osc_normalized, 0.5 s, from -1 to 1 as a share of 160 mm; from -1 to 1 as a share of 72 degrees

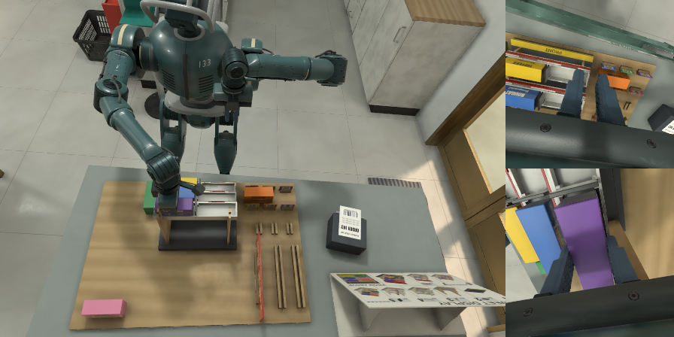R 568 26 214, -2 0 -100, 100 9 -2, 38. L 300 169 321, -1 -1 -100, -8 100 -1, 16. Base. Camera 982 207 1086, -54 4 -84, -6 99 9

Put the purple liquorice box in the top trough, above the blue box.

[0.001, -0.001, -0.003, -0.004, 0.000, -0.001, 0.03, 0.000, 0.000, 0.000, 0.000, 0.000, 0.000, 0.71, 0.000, 0.000, 0.000]
